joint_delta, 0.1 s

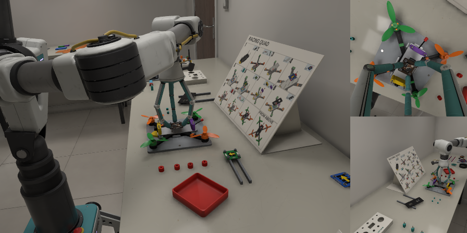R joints 109 37 -91 102 -85 95 -26, 526 -92 47, 1 -5 -100, 1 -100 5, 38, tips 0 -23 198, 23 12 199, -24 12 199. Torso joints 211. Base. Camera 468 -860 428, 7 90 -42, 99 -11 -8

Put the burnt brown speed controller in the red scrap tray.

R513499501496512508498486t500508498i484493496m515493496 B500500500
